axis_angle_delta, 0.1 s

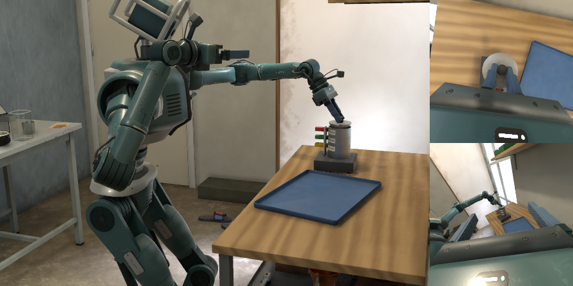R 335 -204 480, 56 82 -7, 82 -57 -4, 110. L 618 341 188, 54 -14 -83, -25 -97 0, 20. Base. Camera 643 -1630 626, -23 94 -26, 97 23 -3

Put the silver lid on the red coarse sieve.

right position: 0.0 0.0 0.0
left position: -0.1 0.1 -0.3; gripper: 0.0
